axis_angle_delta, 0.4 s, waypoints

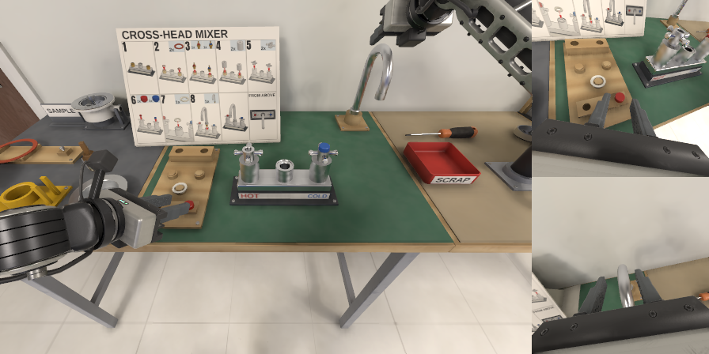R 710 -289 263, 84 -2 -55, -2 -100 0, 50. L 405 170 54, 70 -39 -59, -49 -87 0, 36. Base. Head -1 44. Camera 122 -1 397, 72 -1 -69, -2 -100 0

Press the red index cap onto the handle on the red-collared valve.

right position: 0.0 0.0 0.0
left position: 2.2 -1.3 -2.1
base: 0.0 0.0 0.0
